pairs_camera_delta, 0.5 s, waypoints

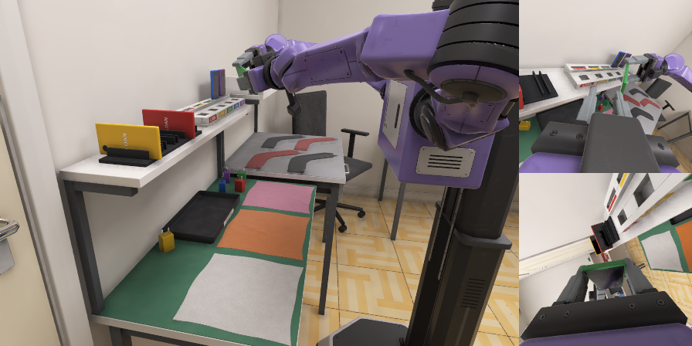R -53 -291 952, -52 61 -60, 26 78 57, 64. L -25 -228 783, -48 -14 87, 82 -43 38, 32. Base. Camera 1254, 2 -94 -35

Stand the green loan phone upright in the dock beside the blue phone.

R: position x=-35 y=-31 z=+41 rotation rx=+32.9 ry=+1.6 rz=+10.7 grip=-10 | L: position x=-96 y=+109 z=-133 rotation rx=-9.1 ry=-32.2 rz=-4.2 | base forward=+0 left=+0 turn_left=+0.0
